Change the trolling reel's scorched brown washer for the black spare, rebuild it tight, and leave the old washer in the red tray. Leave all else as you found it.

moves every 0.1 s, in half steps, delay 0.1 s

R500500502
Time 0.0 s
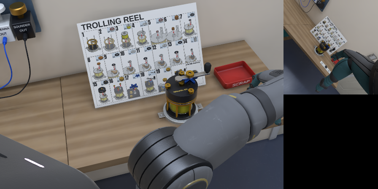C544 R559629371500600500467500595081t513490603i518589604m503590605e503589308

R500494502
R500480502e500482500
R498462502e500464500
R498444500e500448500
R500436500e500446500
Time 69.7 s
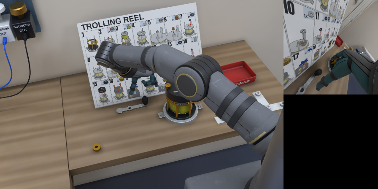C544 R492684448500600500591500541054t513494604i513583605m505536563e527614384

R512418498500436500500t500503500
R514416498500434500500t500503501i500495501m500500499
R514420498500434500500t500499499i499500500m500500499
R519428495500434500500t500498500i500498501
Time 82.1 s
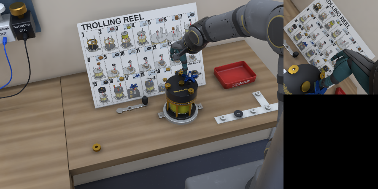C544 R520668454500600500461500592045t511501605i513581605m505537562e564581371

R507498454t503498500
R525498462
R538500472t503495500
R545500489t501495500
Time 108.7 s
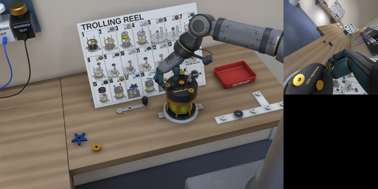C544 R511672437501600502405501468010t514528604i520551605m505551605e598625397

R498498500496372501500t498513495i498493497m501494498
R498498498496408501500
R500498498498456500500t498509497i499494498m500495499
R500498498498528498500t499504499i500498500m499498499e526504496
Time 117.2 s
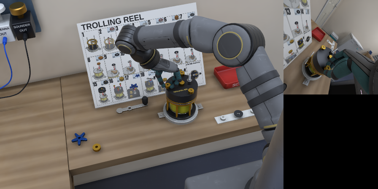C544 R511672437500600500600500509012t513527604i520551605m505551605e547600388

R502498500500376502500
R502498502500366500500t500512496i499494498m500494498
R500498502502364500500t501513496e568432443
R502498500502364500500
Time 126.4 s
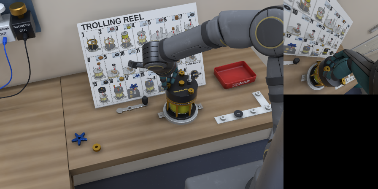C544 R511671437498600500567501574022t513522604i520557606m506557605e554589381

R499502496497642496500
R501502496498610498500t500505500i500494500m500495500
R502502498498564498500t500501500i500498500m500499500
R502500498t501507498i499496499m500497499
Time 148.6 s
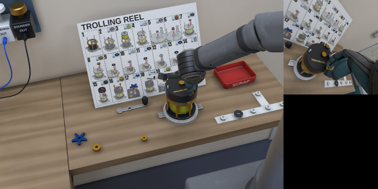C544 R529673430500600500523500597011t513527604i520550605m506550605e572578366

R500502500498378500500e564502484
R500500500500384502500
R498498502500388502500e680582566
R500496502501390504500e691622576
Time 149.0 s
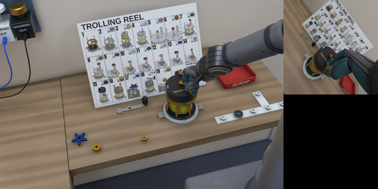C544 R529673429502600499454501589011t513528604i520551605m505550605e581577360

R500498502501386504500e672656579
R498498502498378502500
R498498500498370502500
R498500500498366500500
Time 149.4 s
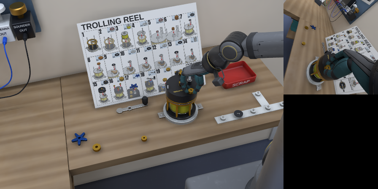C544 R529672430501600500405501532011t514527604i520551605m506550605e614608376

R498500500500366502500
R498500498500366500500
R500500498498368500500e423566582
R500500498498368498500
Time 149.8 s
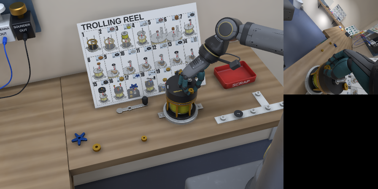C544 R529673430500600501406500466011t514527604i520551605m506550605e612623387

R500498498498394498500
R500498498500434498500t500512496m499494498
R500498498500500498500t500506498i499497499m500497499
R500498498500564498500t500499500i500501500m501500500e550490468
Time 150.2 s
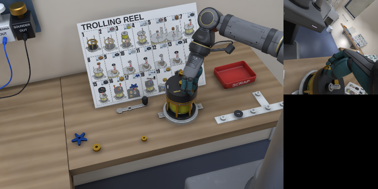C544 R528673430500600500437500422011t514527604i520551605m505550605e599628397

R502498500500612498500m501501500
R502498500500634500500t500499500i500502500m500502500
R502498500500642500500t501499500i500503500m499502500e578430411
R500500500500642502500t501498500i500503500m499503499
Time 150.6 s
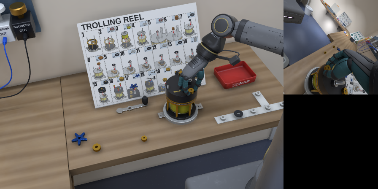C544 R529672430501600500402501481016t513525604i520553605m506552605e612622386

R500500500500636502500t501498500i500503500
R500500498500626502500t500498500i500501500m500503500
R500500498500616502500t499499500i500501500e407324417
R500502498500608502500t499499500e358330418
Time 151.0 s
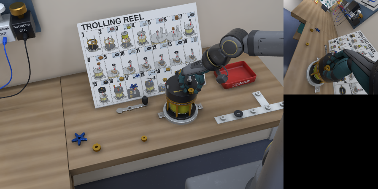C544 R529672430501600500411501547020t514523604i520556605m505555605e612604375

R500502498500604502500m500501500e324356417
R500504498500606500500e304390418
R500500500500614500500
R500496502502626500500
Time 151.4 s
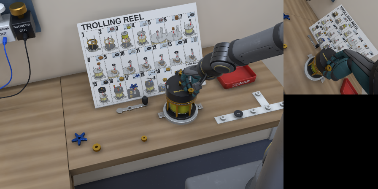C544 R528673429501600499455502589021t513522604i520555605m505556605e586579362

R503494506504636501500i500502501m500501501
R505494507504642499500
R509498509502646500500
R502502502500646500500e474554611
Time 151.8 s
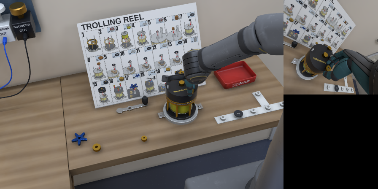C544 R528672430499600500530500595022t513522604i520557605m505557606e570576361

R502502498498644498500
R502502498498644498500t499503500i500496500m500496500
R502502498496644499500t499505500i500494500m500494500
R501504496495632497500e460566573
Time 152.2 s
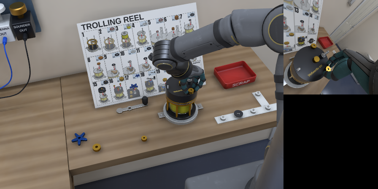C544 R529672430498600501595501532018t513524604i520554606m505554606e563587381

R499504496497592496500t500504500i500494500m500494500
R502502498t501501500i499499500m500498499
Rt501506498i499497499m500496498
Rt502512496i499495497m500494496
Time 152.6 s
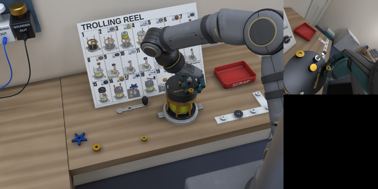C544 R529672430500600500600500492013t512526605i520551606m505552606e560593387

Rt502514495i499493497m500493496
Rt501510497i499495499m500495498
R502500500500472500500t501508497i499496499
R502500500500430500500t501508498
R502498500500390500500e531450451
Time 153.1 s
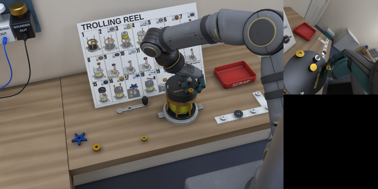C544 R528672430500600500600500499012t513527604i520551605m506551605e560591385

R500498502500370500500
R500498502500364500500t501511497
R500498500500364500500t501512496i499495498m499495498
R500498500500364500500t501514495i499495498m499494497e538446401
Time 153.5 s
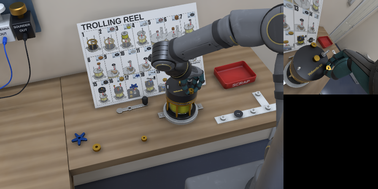C544 R528672430500600500574500567011t513527604i520550605m506551605e567581373

R502500500500364500500
R502500500500368500500i499494498m500493497
R502500500500374500500
R502500500498382500500e539496474
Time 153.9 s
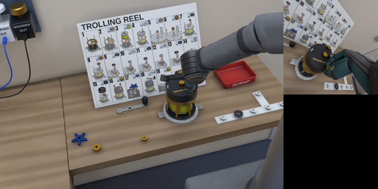C544 R528672429500600500505500600010t514528604i520550605m505551605e570575358

R500502502498392500500
R501500504500396502500t498511496
R501496504501398504500e700604581
R503496506501392504500e695642584
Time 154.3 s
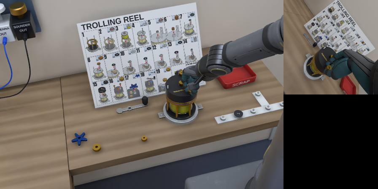C544 R529673429502600499444501583010t513528603i520550605m505551605e592582364

R501496504498382502500e658670585
R501498504498372502500
R501498504496366503500
R500498502496364503500
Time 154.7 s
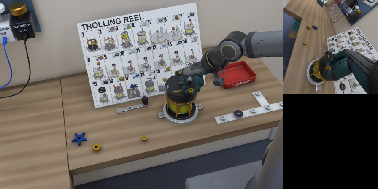C544 R529672430502600501404501529010t513528604i520550605m505551605e614610378

R498498502496362503500
R498500502496362501500
R498500502496362501500e407556583
R498498500496386501500
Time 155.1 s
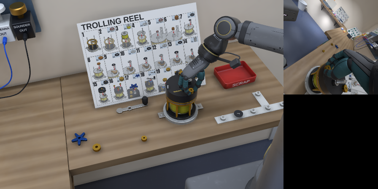C544 R529672430500600502408501461011t514528604i520550605m505551605e609623389

R498498500496428501500
R500498500498492498500t499506498i499497499m500497499
R500500500498558498500t499500500i500501500m500500501
R500498500498608498500t500499500m500501500e578476444
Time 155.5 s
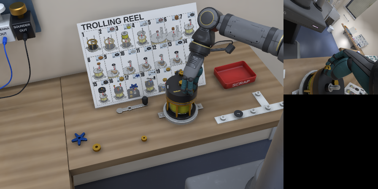C544 R529672430500600501435501424011t514527604i521551605m505551605e601626396

R500498500498634500500t500498500i500501500m500501500
R500498500498642502500t500498500i500502500m500502499
R500500498499644504500t500498500i500502500m500503500
R500500498497642505500
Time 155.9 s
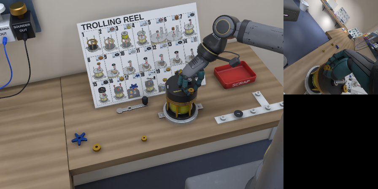C544 R529672430502600502401502488016t513525604i521553605m505553605e613615382

R500500498497636505500e450334408
R500502498499628504500i500501500m500501500e396326411
R500504498498622502500i500502500m500502500e343336410
R500504498498618502500t500499501i499502500e304362410
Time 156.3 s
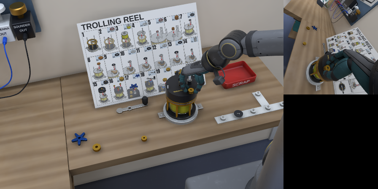C544 R529672430502600500416501554019t513524604i521554605m505555605e606594371

R500502498498618502500e295402416
R500496502502624502500
R503494504504630501500t500499500
R503494508504638499500
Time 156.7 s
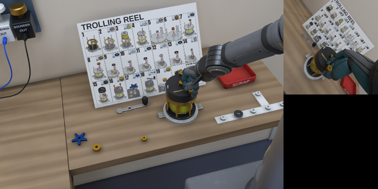C544 R528673429501600498470502595020t513523605i520555605m505556605e575575358

R505496509504642499500
R503500506500644500500
R500500500500644498500e470556610
R502502498498644498500
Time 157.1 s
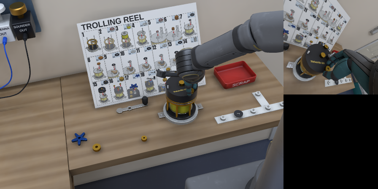C544 R528672430499600501556500583022t513522605i520556605m505557606e567580371

R501502496498644498500t500505500i500495500m500495500
R501504496496644499500e456570582
R501502496497618496500t500505500i500495500m500494500
R502502498497574496500t500505500i500495500m500495500
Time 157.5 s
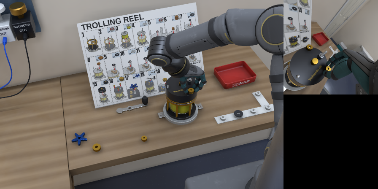C544 R528672430499600501599501514015t513526605i520552605m505553606e561591385

Rt500503499i500499500m500498499
Rt501508497i499497498m500496497
Rt501514495i499495497m500494496
Rt502515495i499494498m500493497
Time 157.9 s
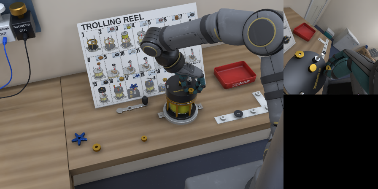C544 R528672430500600500600500492012t513527604i520551605m505552605e559593387

R502500500500492500500
R502500500500456502500
R502500500500412502500e527460462
R502498500500378500500i499494498
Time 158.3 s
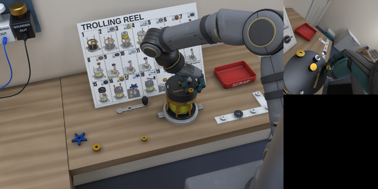C544 R528672430500600500600500498011t514528604i520551605m506551605e560592386

R502498500500366500500
R500498502500362498500e544440417
R500500502500362500500
R500500502500362500500
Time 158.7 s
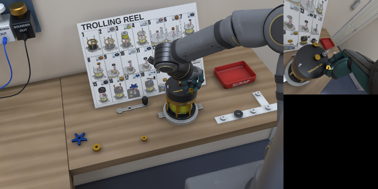C544 R528672430500600500568500573011t514528604i520550605m505551605e568580371

R502500500500364500500
R502500500500370500500
R502500500500380500500e519486451
R500502500498390500500t499513496
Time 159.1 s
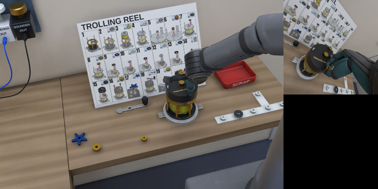C544 R529672429500600500506500600010t515528604i520550605m505551605e570575358

R500502502500398502500
R501498504500402502500e674568571
R501496504501400504500e698612581
R501496506501392504500e684648583
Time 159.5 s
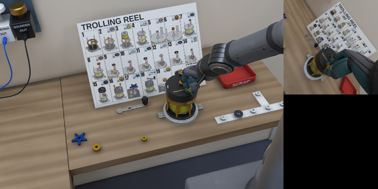C544 R529672429502600500440501580010t514528604i520550605m505552605e594583365

R501498504498382502500e646672585
R501498504498372502500
R498498502496366503500
R498500502496362503500
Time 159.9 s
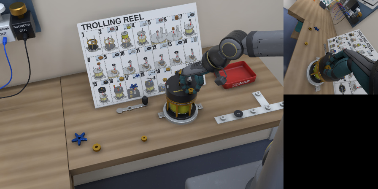C544 R529672430502600501403501524011t514528604i520551605m505551605e614611379

R498500502496360501500
R498500500496360501500
R498500500496364501500
R498500500496396501500e418530559
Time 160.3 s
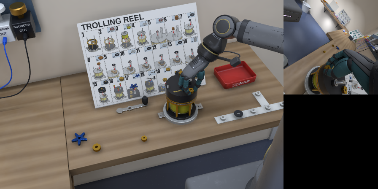C544 R529672430500600502415501447010t515528604i520551605m506551605e604625393

Rt498511496i499494498m500495498
R500498500498512498500t499505498i499498499m500498499
R500500500498576498500t500499500i500501500m500501500e557488463
R500500500498620500500t500499500
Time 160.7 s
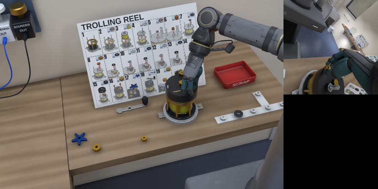C544 R529672430500600501436501423011t515528604i521551605m506551605e599626397

R500498500498638502500t500498500i500502500m500502500
R500498498498642502500t500498500i500502500m500502500
R500498498498644502500t500497500i500503500m500504500e534388406
R500500498499638504500i500503500
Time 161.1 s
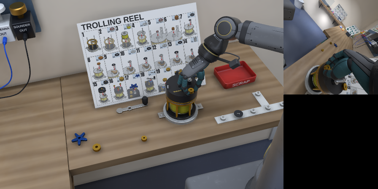C544 R529672430502600501400502495017t514525604i521554605m506554605e613613381

R500502498499632504500i500502500
R500502498499626504500e371322408
R500504498498624502500t499499500i499500500e318336406
R500504498498620502500i499500500e286374407
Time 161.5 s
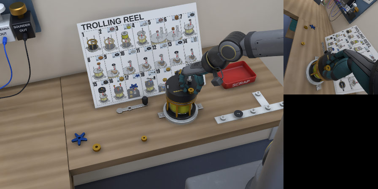C544 R529672430501600500425501566021t514523604i521556605m506557605e596585366

R498500500500616502500e306420418
R500494502502612502500i500501500
R505494505504618501500
R503494508504628499500i500502500
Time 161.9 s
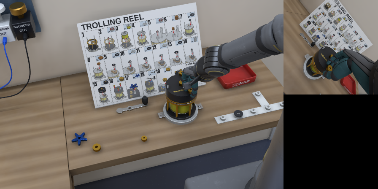C544 R528673429501600498474502596021t513522604i520555605m506557605e572575357

R505496509502638500500i500501500
R501498506500642500500m499500500
R500500500500644498500
R500502498498644498500e459562605
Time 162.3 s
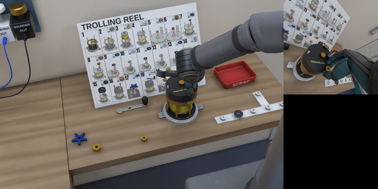C544 R529672430499600500547500588022t513522604i520557605m506556605e568578366

R501504496498644498500t499505500i500496500m500495500
R501504496498644498500
R501502496497618496500i500496500m500495500e467560562
R500500498497572496500t500499500i500496500m500495500
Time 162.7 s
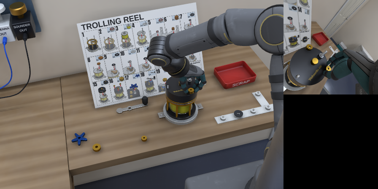C544 R529672430499600501599501514016t512525605i520554605m505553606e560590384

R502500500498532498500i500496500m500499499
Ri500496500m500500499
Rt501506499i500499500m500497499
Rt501510498i499498499m500495499
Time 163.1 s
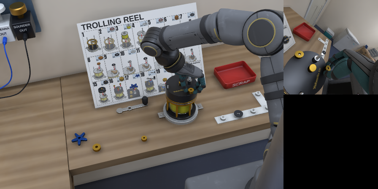C544 R529672430500600500600500491014t513525604i520551606m505552605e559593386

R500500500500492500500t501508498i499499499
R500500500500454500500t500508498i499497499m500495498
R500500500500410502500t500509497i499496498
R500500502500378502500m500494497e535442440
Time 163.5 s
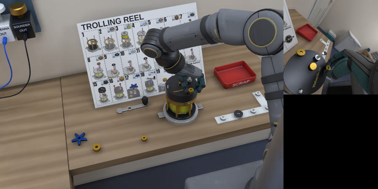C544 R528672430500600500599500513012t513527604i520551605m505551606e560590384

R502498502500364500500t500510497
R500498502500362500500t500511497i499495499m500493497
R500498500500362500500t501513496e540444403
R500498500500362500500t501514496i500495499m499493497
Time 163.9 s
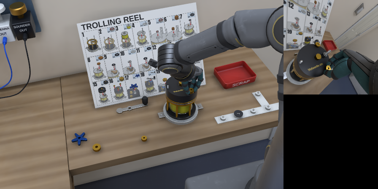C544 R528672430500600500560500580011t513527604i519550605m506550605e567580370

R500500500500364500500
R500500500500372500500
R502500500500382500500
R502502500500392500500e552502494
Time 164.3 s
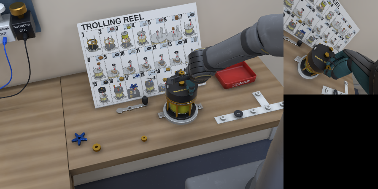C544 R529672429501600499497501600011t513528604i520550605m505550605e569575358

R500502502500398502500
R501500504501402504500e674562571
R501496504501402504500e698604581
R501496504501392504500e684642583
